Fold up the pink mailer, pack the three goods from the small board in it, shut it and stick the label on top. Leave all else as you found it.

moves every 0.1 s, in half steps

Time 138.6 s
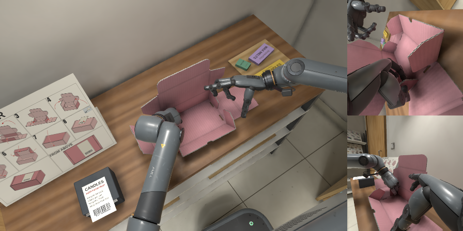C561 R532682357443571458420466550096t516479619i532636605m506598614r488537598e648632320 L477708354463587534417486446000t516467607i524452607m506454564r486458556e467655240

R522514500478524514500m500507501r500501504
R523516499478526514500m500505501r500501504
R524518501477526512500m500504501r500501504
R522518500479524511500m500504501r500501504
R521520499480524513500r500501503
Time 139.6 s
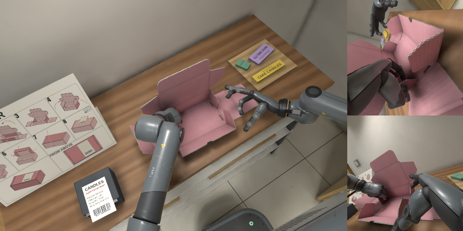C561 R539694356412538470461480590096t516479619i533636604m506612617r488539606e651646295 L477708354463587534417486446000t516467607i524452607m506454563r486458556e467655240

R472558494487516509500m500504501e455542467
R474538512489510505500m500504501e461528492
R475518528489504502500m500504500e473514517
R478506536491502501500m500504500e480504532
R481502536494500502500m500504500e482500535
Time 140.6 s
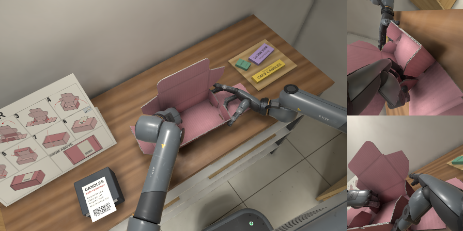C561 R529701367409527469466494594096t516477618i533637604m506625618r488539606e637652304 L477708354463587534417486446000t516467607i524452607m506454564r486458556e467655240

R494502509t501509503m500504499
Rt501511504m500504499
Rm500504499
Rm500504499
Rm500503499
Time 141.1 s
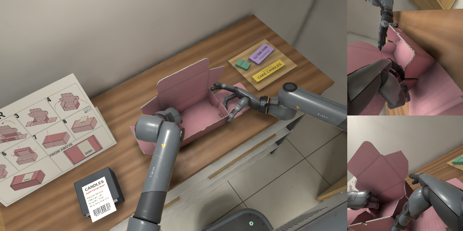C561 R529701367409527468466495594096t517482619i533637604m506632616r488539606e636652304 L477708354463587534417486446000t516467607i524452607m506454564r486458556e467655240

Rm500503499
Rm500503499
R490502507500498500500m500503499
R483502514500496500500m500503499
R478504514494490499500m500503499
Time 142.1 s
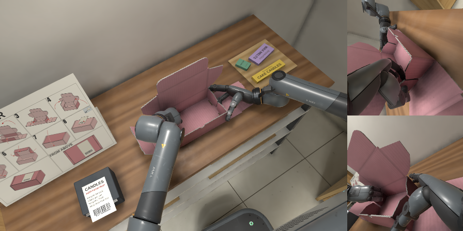C561 R525704368420527446446509584096t517480618i533637604m506639613r488539606e629648317 L477708354463586534417486446000t516467607i524452607m506454564r486458556e467655240

R491514497495500496500r500502501
R492516495496500498500
hold
hold
R492512498t498497499i499495504m500492505r500501502
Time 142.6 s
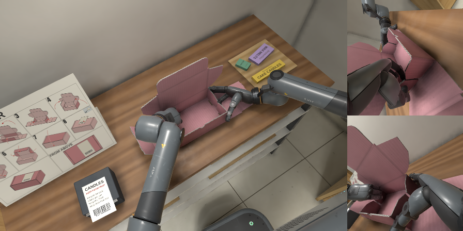C561 R525705368421527445446512583096t518480618i533637604m506639614r488540606e629647318 L477708354463586534417486446000t516467607i524452607m506454564r486458556e467655240

Rt498498500i499491508m500487508
Ri499490509m500487507r500500502
Rt499501500i499489508m500487506r500502502
Rt499501500i499489508m500487506r500504502
Rm500487506r500505501
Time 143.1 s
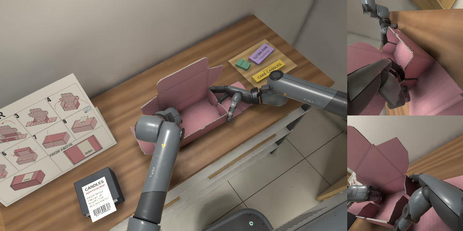C561 R524705369420527446447511584096t516473615i532629610m506627621r488537605e629648318 L477708354463587534417486446000t516467607i524452607m506454564r486458556e467655240

Rt500504502i499493505m500487505r499506501
Rm500486505
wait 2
L498518497t502489496i500507496
L498514497t500500501i500501500
L499510498t500501500i500499500
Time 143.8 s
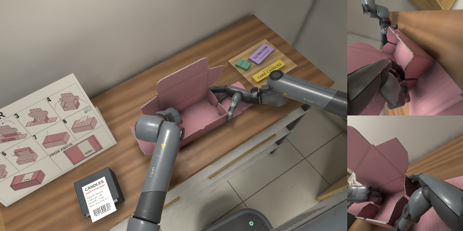C561 R524705369420527447448511584096t516473615i531628611m506625621r488538603e629648318 L477708353463587533417485447000t516469608i524452607m506454564r486458556e467655239

L499504498t500502500i500498500
L497496499i500497500
L497492502t500502499i500497500
R499510491497498499500 L498492504t500508500i501487501m500500502r500501504
R499510491 L499494503t502515499i502482501m500500506r500502506
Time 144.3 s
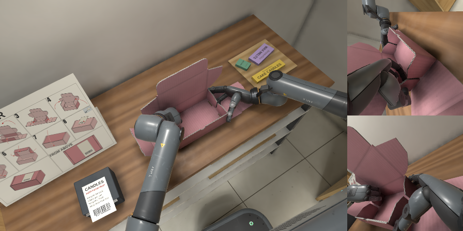C561 R524705369420527446447511584096t516472615i531627612m506624622r488539604e629648318 L477707353463587533417485447010t516475607i525442608m506455565r487458558e466654239

L500492500t502515503i502479502r500502508
Rt500503502i499494504r500500503 L500486500t501511504i502485501m500500506
Rt500501501 L497462499t500504502m500501505r500500504
Ri499493504 L496438500498500497500t499499498m500501504
Ri499494504r500503503 L487436501490500488500t500496497m500501503r500500502
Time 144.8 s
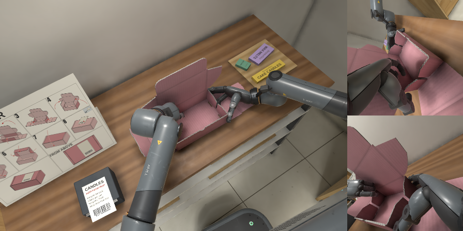C561 R523705368420527446447511584096t515471614i531624614m506621623r488537605e628648318 L476697353465588532416486447030t517486609i527424609m506456574r487460566e464653239

Rt501504503m500490503r500505504 L478444502483500478500t500497498
Rt501505503i500494504m500490503r499507504 L474460505479500471500r500500501
L471472502479498471500r500500501
Rr500502499 L464478500480498473500
Rt500503502r500502498 L455482493481500474500
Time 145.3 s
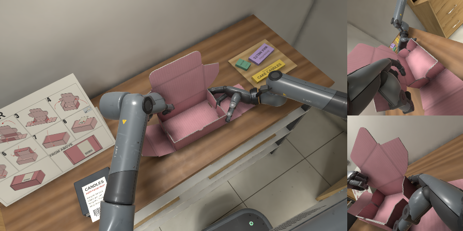C561 R523705368420527446447512584096t516473616i531625613m506619623r488538605e629648318 L469687352488598515415498448028t517484608i527424609m506456575r487460568e458647247

Rt501504502m500490503 L447492484489500483500
Rt501504502m500490503r500504500 L441500471
Rr500504503 L435502447504498495500r500500499
Rt500506503m500489503r500506506 L433498429507496493500e488506427
L434496416508496490500
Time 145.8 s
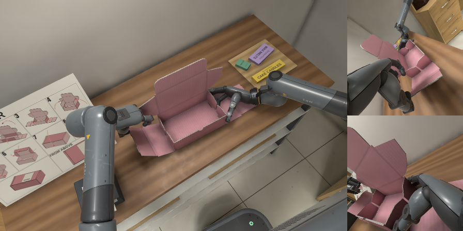C561 R523705368420527446447511584096t516474616i531622615m506618624r488539605e629648318 L453686339496599516416506446028t517484608i527424609m506456575r487460567e453645238

L435496414508496490500
Rt500503502i499495503r500500501 L436496415508496490500
Rt500502501i499494504r500499500 L441496419508496490500
Rm500489503 L463496450
Rt500503502i499494504m500489503 L487500484
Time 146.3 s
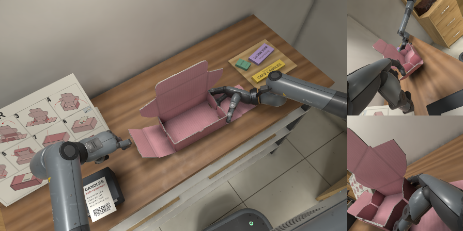C561 R523705368420527446447511584096t515472614i531619617m506616625r488537605e628648318 L440685320503597523418516444028t517484608i527424609m506456575r487460567e453644219

Rt501507504r500503502 L499502503500500500500
Rt501506503i500494503m500489503r500505503 L502502503
Ri499491504r500503501
Rr500504502
Rt501506503i499494503r500505502 Lt500502503i500496505m500500504
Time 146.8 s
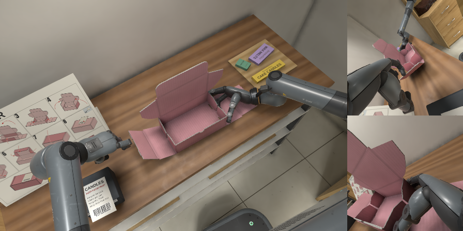C561 R523705368420527446447511584096t515470613i530616619m506612626r488538605e628648318 L440685320503597523418516444028t517484608i527423609m506456575r487460567e453644218

Rt501506504m500491502r499507503 Lt500509511i501487513m500498520
Rm500491502r499508504 Lt499519514i502477514m500477541
Rm500490502r499508505 Lt500525510i502477508m500445543
Lm500447527
Lm500460508
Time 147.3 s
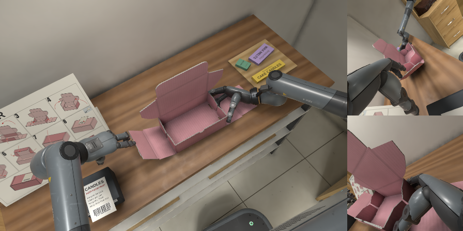C561 R523705368421527445446512583096t515472615i530616619m506613626r488541606e628648318 L440685320503597523418516444095t517511622i529395624m506405625r487460567e453644219

Lt500503499i500499500m500482500
hold
hold
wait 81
L500500500t500498501i500501500
L500500488498494501500t500487502i499506501m500506500
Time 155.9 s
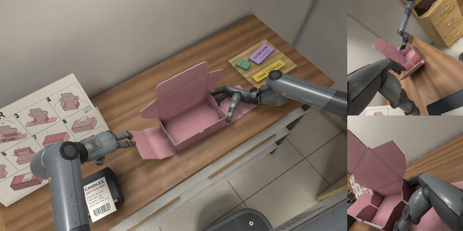C561 R523705368421527445446512583096t515472615i530616619m506613626r488541606e628648318 L440685320503597523418516444096t517513622i529396624m506393625r487460567e453644218

L498502478498488501500t500482502i499511501m500512500
L499504484498492501500i499509500m500511500
L502504496497498502500t500490500m500511500
L502504503495498503500t500490500i499506499m500511500
L503506505498500504500t500493500i499508499m500512500
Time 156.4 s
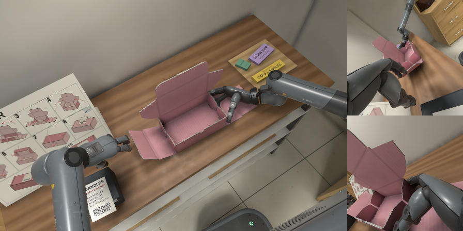C561 R523705368421527445446512583096t515472615i530616619m506613626r488541606e629648318 L440686317499598521422512439065t517491624i527410625m506410625r487460567e454644214

L503506505499500503500t500494500i499509500m500511500
L505508504i500503500m500505500
L506510506i500504500m500504500
L507512507t500498499i500502499m500502499
L507514507501500497500t500489498i499507499m500507498r500500498
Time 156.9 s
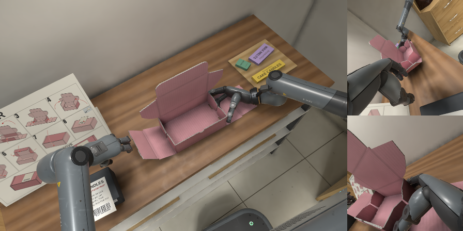C561 R523705368421527445446512583096t515472615i530616619m506613626r488541606e629648318 L442688318498598520421511439049t517485624i527419625m506420625r487460567e455645215

L510516508502500496500t500499500i500501500m500501500r500500499
L510520508504502495500t500503500r500500501
L510522508507502493500i500499500m500497501r500500501
L513522513514504484500
L516520514518506476500
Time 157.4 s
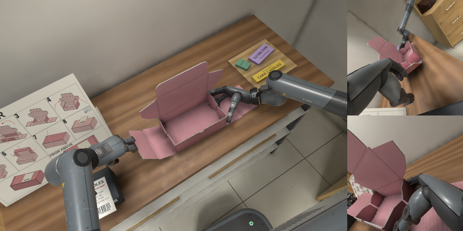C561 R523705368421527445446512584096t515472615i530616619m506613626r488541606e629648318 L445693321506596526422521442047t517485623i526421624m506421625r487460567e457648217

L524512518522506471500
L533504522522506471500
L537498524522504471500i500499500
L541496526522502471500
L543496527520504473500
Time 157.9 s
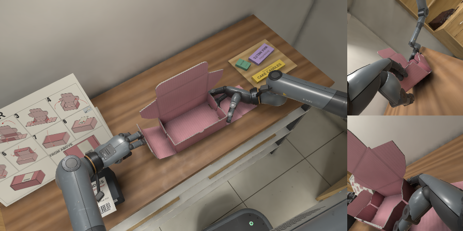C561 R523705368421527445446512584096t515472615i530616619m506613626r488541606e629648318 L455693327532583546430553453048t517486623i526421624m506421625r487460567e464653222

L545498528518506476500
L543500529514508481500
L540502529510512486500
L540504529508514490500
L540506529506512494500
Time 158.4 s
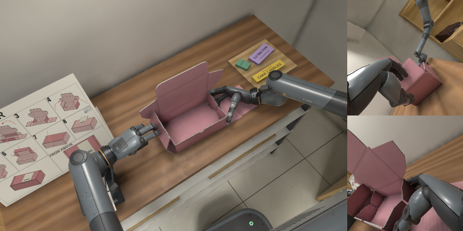C561 R523705368421527445446512584096t515472615i530616619m506613626r488541606e629648318 L467692335550570552436570467048t517486623i526421624m506421625r487460567e468656231

L539506527502512496500i500499501
L534506523501510497500
L519506514500506500500
hold
Li500499500
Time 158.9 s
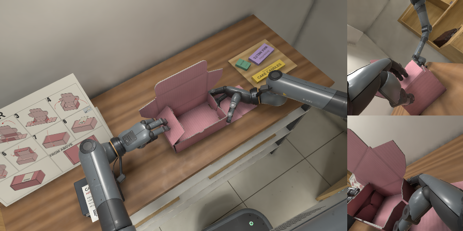C561 R523705368421527445446512584096t515472615i530616619m506613626r488541606e629648318 L474693339555568549436572473048t517486623i526422625m506421625r487460567e469656237

hold
L505502504
L522508512500506500500
L541514519499510503500i500498500
L537514517500506512500
